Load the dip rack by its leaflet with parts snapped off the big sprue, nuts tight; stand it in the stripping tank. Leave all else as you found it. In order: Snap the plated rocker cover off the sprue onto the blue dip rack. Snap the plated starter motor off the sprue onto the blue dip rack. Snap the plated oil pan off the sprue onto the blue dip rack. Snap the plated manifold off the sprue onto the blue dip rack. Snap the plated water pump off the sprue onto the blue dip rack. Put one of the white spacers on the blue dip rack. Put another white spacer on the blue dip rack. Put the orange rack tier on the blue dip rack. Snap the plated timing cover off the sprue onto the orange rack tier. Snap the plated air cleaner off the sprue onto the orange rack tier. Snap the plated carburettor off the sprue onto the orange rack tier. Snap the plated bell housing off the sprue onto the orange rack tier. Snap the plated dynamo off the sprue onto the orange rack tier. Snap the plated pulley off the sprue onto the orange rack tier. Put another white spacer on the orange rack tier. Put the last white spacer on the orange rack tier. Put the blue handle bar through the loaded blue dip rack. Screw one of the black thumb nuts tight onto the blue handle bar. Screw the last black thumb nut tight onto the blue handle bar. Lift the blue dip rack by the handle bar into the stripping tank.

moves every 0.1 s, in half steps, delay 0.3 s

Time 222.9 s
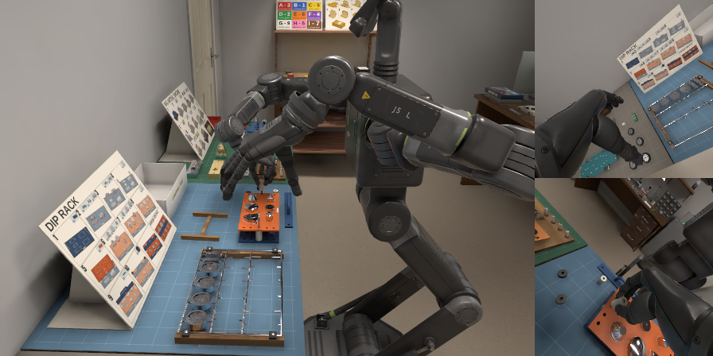C524 R493647566500600500598500522009t515534624i524557625m507558625r490543556l478542551e501580622 L495578413500600500600500496096t515512623i521394624m504394625r487393622l472396602e590558395

hold
hold
Rt501507498i499497499m500495498
Rt500501500i500499500m500499500
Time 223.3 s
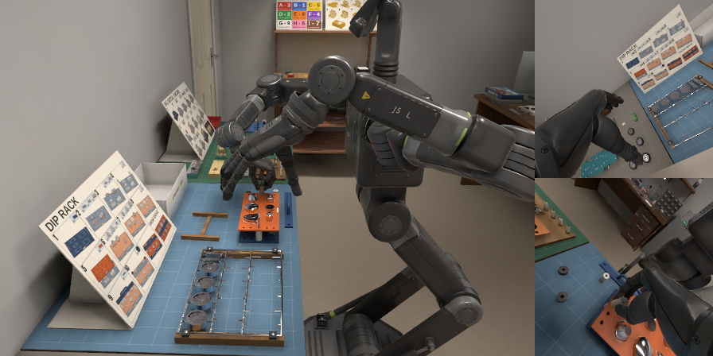C524 R493650566500600500598500522009t515534624i524557625m506558625r490543556l478542551e501581622 L495578413500600500600501496096t515512623i521394624m504394625r487393622l472396602e590558395

Rt500499500i500501500m500501500
Rt500499500i500502500m500502500
Rt500498500i500503500m500502500
Rt500498500i500503500m500503500
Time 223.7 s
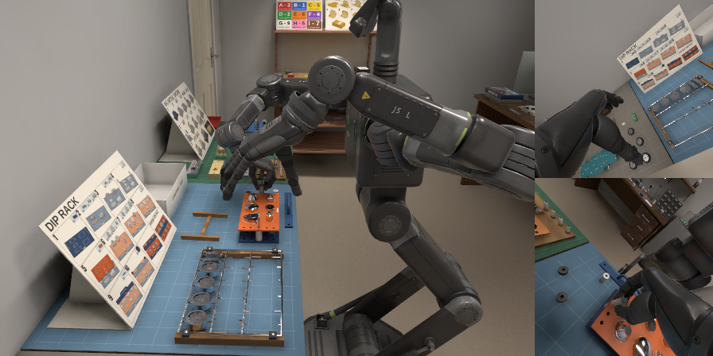C524 R493650566500600500598500522011t515533625i524558625m507558626r490543556l478542551e501581622 L495578413500600500600500496096t515512623i521394624m504394625r487393622l472396602e590558395

Rt500493500i500509500m500509500r500499504l501498502
Rt500492500i500510500m500510500l500499503
Ri500508500r500498507l501498506
Rl500499504
